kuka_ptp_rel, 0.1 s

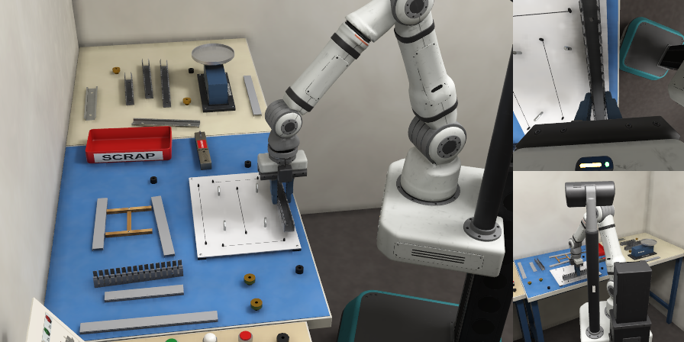R joints -33 15 123 -1 42 100, 409 222 903, 0 -1 -100, -92 -39 0, 24. Torso joints 431. Base. Camera 142 1601 1959, 19 -80 -57, -97 -24 0

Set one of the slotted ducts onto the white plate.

PTP_REL {A1 0.57, A2 0.35, A3 0.39, A4 0.04, A5 -0.72, A6 -0.10}
GRIP(0.5)
